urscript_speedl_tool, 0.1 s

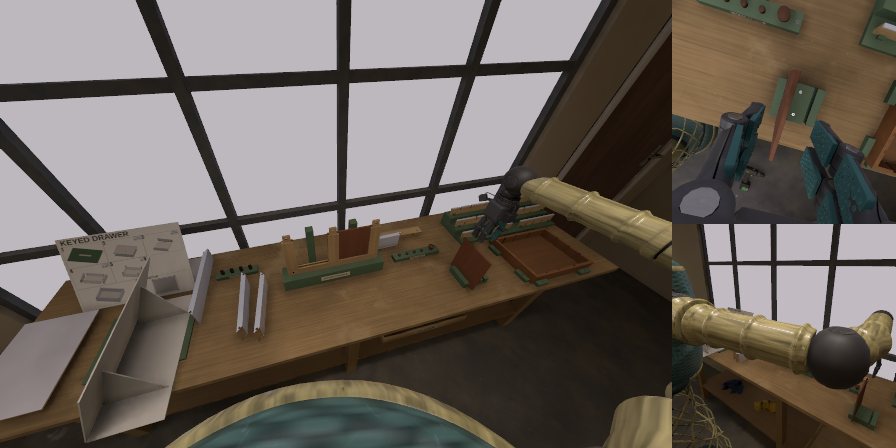R 565 590 618, -3 100 -1, 97 3 25, 50. Base. Head -5 41. Camera 1675, 0 65 76, 100 1 0

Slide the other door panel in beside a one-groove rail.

speedl(in_tool([0.116, -0.008, 0.139, 0.00, 0.00, 0.00]), a=5)
rq_move(199)
set_base([0.000, 0.000, 0.00])
set_head([0.00, 0.00])
